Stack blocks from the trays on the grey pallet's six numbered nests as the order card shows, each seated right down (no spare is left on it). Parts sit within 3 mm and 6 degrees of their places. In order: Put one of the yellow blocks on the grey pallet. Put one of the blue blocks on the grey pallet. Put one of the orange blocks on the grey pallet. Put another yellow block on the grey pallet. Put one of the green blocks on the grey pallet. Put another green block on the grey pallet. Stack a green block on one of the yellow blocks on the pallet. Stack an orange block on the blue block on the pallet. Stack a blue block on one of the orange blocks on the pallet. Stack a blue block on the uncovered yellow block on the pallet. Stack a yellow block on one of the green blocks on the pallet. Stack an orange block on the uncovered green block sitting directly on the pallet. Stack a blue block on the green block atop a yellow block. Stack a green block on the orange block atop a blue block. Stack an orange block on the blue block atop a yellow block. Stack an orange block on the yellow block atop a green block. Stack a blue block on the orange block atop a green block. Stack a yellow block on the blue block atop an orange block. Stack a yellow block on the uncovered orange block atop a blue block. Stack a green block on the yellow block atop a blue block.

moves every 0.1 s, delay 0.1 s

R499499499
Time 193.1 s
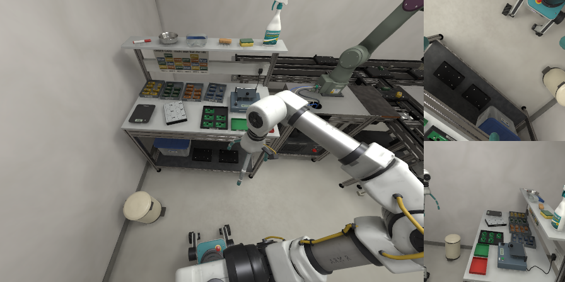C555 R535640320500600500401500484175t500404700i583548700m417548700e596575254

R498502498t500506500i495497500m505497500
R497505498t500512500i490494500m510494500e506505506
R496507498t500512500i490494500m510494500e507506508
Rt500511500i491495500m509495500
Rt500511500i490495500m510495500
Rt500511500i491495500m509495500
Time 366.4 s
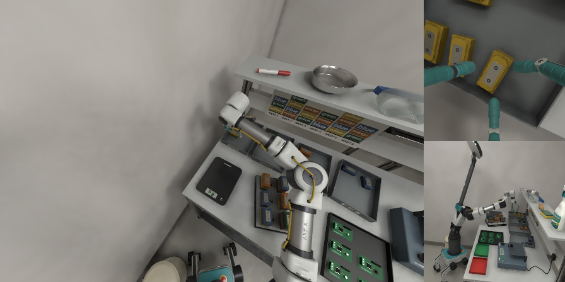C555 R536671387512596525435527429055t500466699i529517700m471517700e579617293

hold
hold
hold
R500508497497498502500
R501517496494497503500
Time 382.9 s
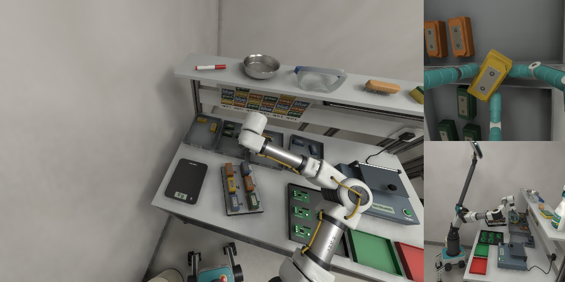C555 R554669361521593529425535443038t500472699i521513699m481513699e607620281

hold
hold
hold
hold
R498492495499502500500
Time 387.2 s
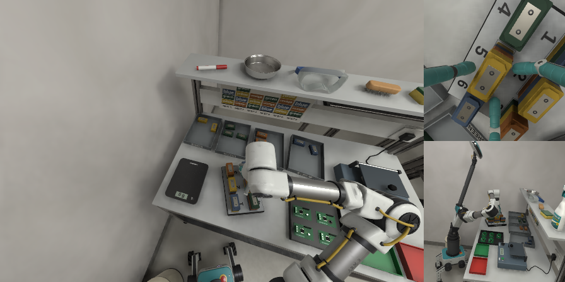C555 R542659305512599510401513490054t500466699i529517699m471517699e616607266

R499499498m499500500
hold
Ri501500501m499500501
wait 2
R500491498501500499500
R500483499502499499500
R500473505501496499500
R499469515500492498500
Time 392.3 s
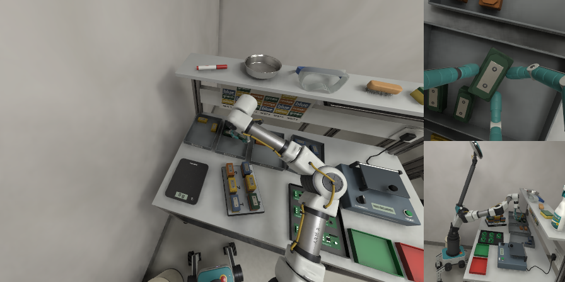C555 R540664367514598516441522423036t500472699i518513699m481513699e590613288

R475463418496531503500e505460474
R475466417497531502500e505462473
R474471415497531502500e505467474
R474478414498531502500i500495500m501494500e506472475
R473486414498531502500
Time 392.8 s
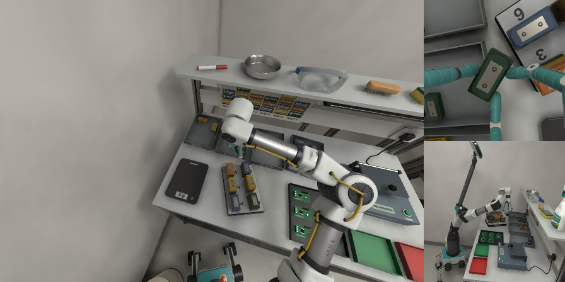C555 R531652335515599507413517453036t500472699i518512698m481513698e593599277

R474493415498531502500
R477503423498528502500
R480511434498524502500
R486516454497518502500
R491516472497512502500i501494499m500494499
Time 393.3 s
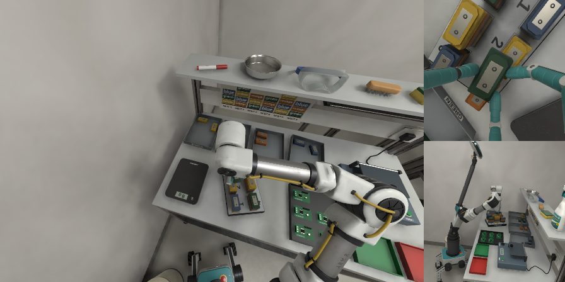C555 R523653306515599501402515486036t500472699i518512699m481513699e596592270

R496512487
hold
hold
R499500498499500500500
hold
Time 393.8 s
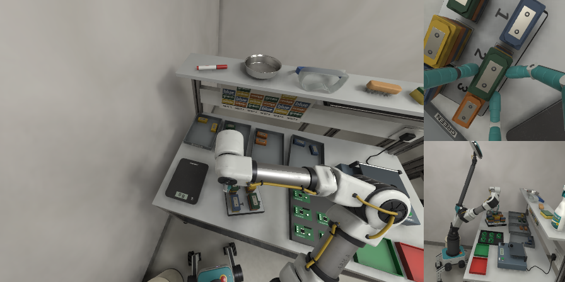C555 R522656303513599498401513492036t500471699i518512698m481512699e596593270

hold
R498500501497501502500
R498501502495501503500
R498503503495501503500
R499504501
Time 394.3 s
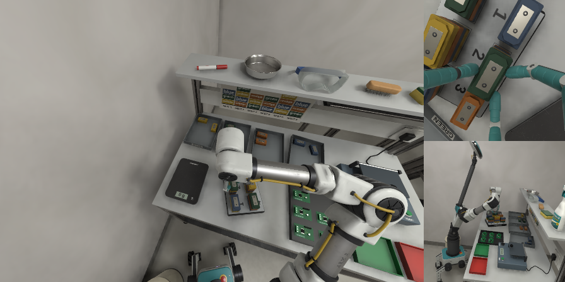C555 R521657303511599494401510492036t500471699i518512698m481512699e597594271

R499504500
R499504498
hold
R499502498
hold
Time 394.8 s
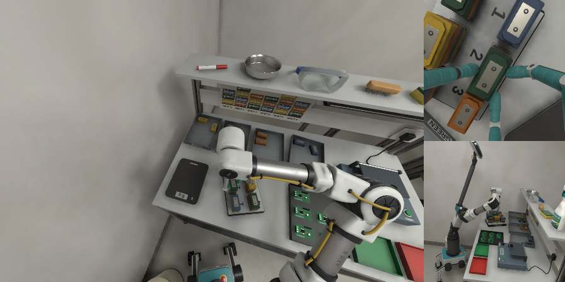C555 R521659303510599493401510492036t500471699i518512698m481512699e597595272

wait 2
R499499499t500506499i501496500m500496499
Rt500502500i500499500m500499500
Rt500499500i501500500m499500500
Rt500499500i501501500m499501500
Rt500498500i502501500m498501500
Rt500498500i503501500m497501500
Rt500495500i507503500m493503500
R499498499t500497500i508504501m492503501
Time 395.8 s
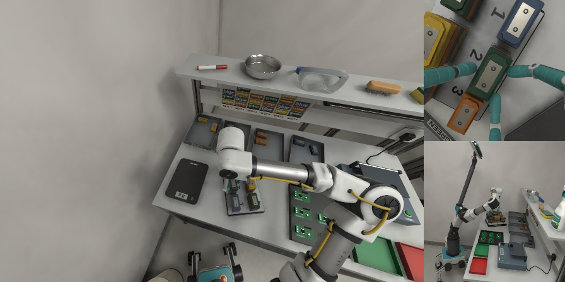C555 R521659303510599493401510492045t500466700i522514698m477514699e597595272

Rt500499500i507503501
R499497499t500501500
R499491499
R500482497
R499470493501500500500e498490492
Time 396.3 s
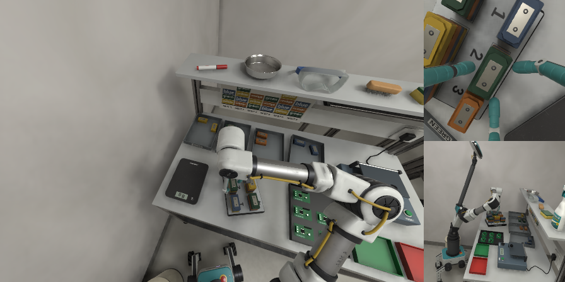C555 R521657303510599493401510492054t500466699i529517699m471517700e597595272

R499459486502500500500e498485487
R498448475505500500500e499481481
R497442466507500499500e501485483
R498443463508500499500e501486483
R498449466507501499500
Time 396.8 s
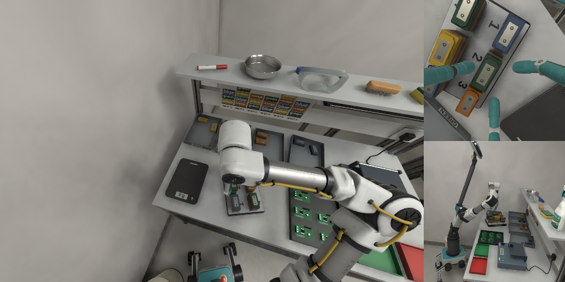C555 R521638295510599499401510492054t500466699i529517699m471517700e596588265

R498462475505501500500
R498473482503500500500e499495495
R499485490
hold
R499497497
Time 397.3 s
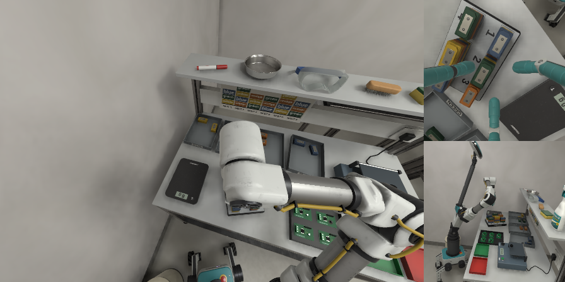C555 R521628289510599504401511493054t500466699i529517699m471517700e596585262

hold
hold
hold
hold
hold
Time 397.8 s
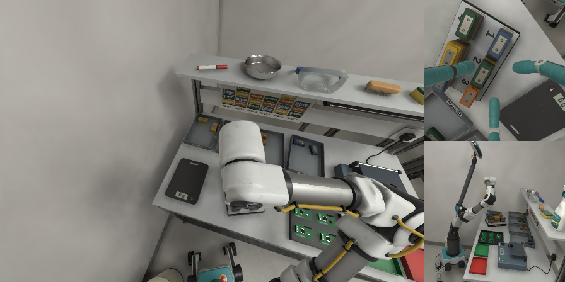C555 R521627289511599504401511493054t500466699i529517699m471517700e595585262

hold
hold
hold
hold
hold
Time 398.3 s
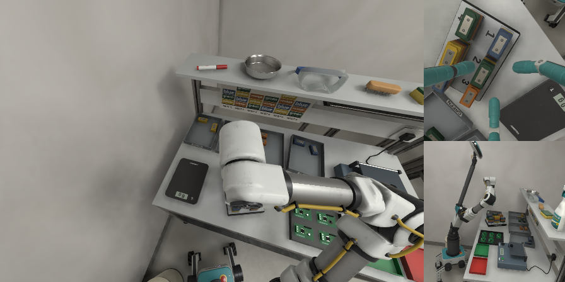C555 R521627289511599504401511493054t500466699i529517699m471517700e595585262

done
